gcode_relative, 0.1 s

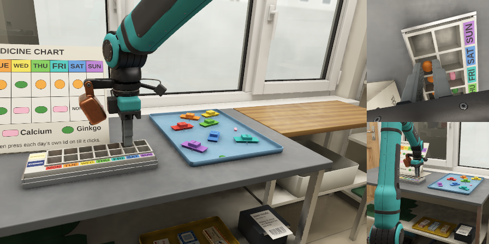R 717 133 52, 0 0 -100, -99 12 0, 15. Camera 109 324 331, 81 -48 -34, -49 -87 5

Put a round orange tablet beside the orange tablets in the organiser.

G91 G1 X0.0 Y0.0 Z0.0 A0.0 B0.0 C0.0 S29.7
